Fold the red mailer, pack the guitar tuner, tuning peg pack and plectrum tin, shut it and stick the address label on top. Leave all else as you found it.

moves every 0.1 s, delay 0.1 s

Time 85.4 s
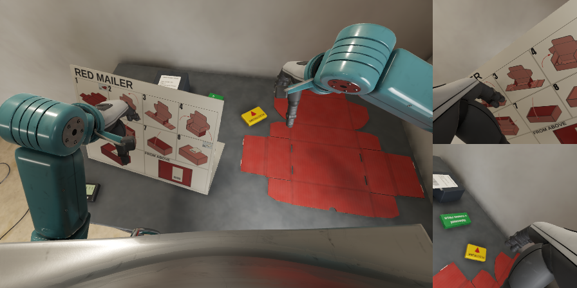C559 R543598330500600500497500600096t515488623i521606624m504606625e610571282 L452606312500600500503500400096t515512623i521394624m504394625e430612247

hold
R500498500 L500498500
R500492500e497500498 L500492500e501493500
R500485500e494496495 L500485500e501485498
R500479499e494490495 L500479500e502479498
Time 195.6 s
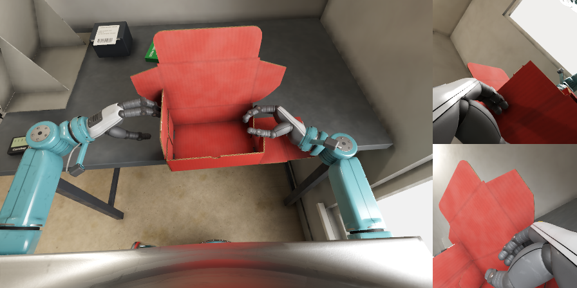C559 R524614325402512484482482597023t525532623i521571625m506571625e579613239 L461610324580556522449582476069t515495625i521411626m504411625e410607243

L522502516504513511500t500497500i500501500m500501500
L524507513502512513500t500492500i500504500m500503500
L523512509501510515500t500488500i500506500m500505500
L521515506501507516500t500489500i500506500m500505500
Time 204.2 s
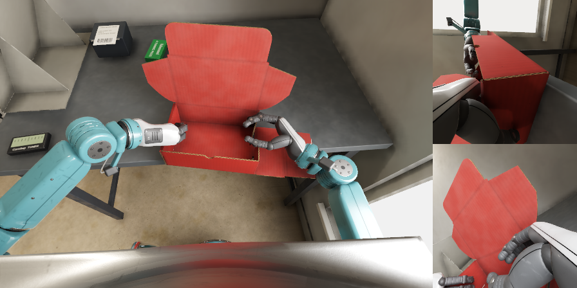C559 R523614319401511503501484599024t520531622i521568624m506573625e577613223 L472623329505569572400500506008t516464623i521439624m504442626e399600246

Rt495492501i500505501m498501500 Lt502478491i499512495m501509495
Rt495492501 L501499500i500509497m500511495
Rt495492501i500504501 Lt502480492i500509497
Rt495492501m498502500
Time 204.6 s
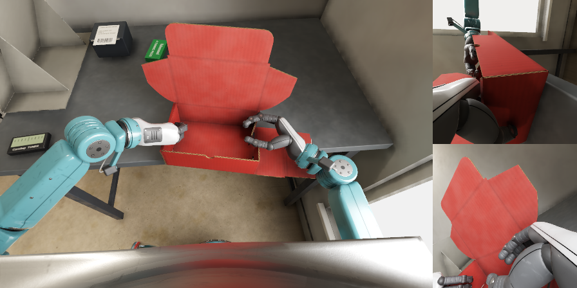C559 R523614320401511503501484599031t520528623i521573625m506574625e577613223 L472622329505569572400500506004t516462623i521443623m504442625e399599246

Rt495492501 Lt502479491m501511495
Ri500501500
Rt495493501i500501500
Rt495493501
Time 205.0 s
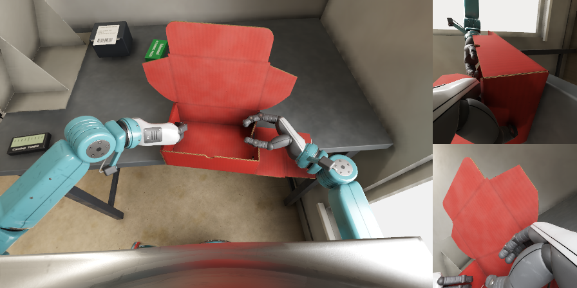C559 R523614320401511503501484599034t520525624i521575625m506575625e578613224 L472622329505569572400500506004t516462623i521443623m504442625e399599246

Ri500501500 L502504502500503500500
L503508504500506500500
Rt495494500 L503510504
L502514502499502500500
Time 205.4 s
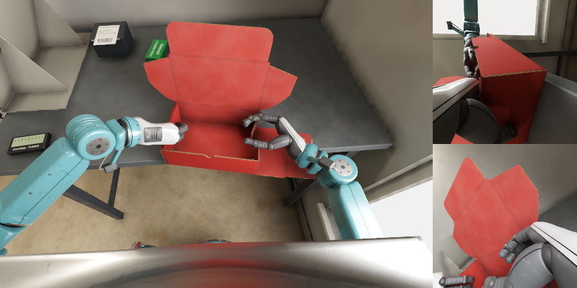C559 R523614320401511503501484599037t520523625i521575625m506576625e578613224 L472623330509569572401500512004t515463623i521444623m504443625e398598248

L502519501
R500508500 L502522501t504477490m501508496
L502520501
L502520501
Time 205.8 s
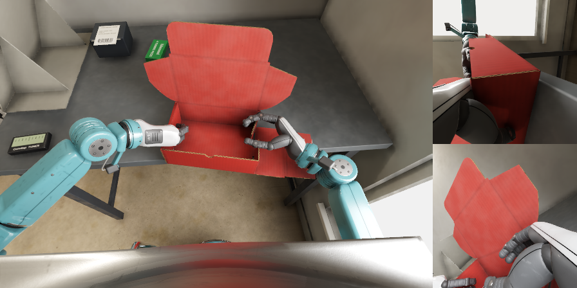C559 R523614320401511503501484599037t520524624i521575625m506576625e578613224 L472625331509568573401501512004t511463623i521445623m504444624e398599248

hold
L501519501
hold
hold
R500507500 Lt504487496i500504499m500504499
